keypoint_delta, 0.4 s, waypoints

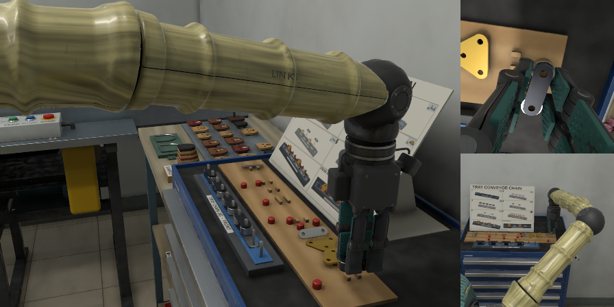R 179 370 577, 0 100 0, 13 0 -99, 22. Camera 1400, 0 35 94, 100 1 0

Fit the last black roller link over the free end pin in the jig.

R439484541515500476486500523
